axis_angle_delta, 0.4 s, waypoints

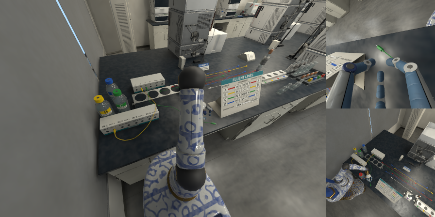R 369 -357 74, -37 -55 -75, 43 61 -66, 30, tips 0 -22 147, 20 12 147, -20 11 147. Base. Camera 13 124 722, 62 -23 -75, -35 -94 0

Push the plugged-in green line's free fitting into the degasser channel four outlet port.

position: -1.7 -0.5 -1.8; rotation: 0.13 0.93 0.35 1.1; gripper: 3.0; index: 0.0 0.0 0.0; middle: 0.0 0.0 0.0
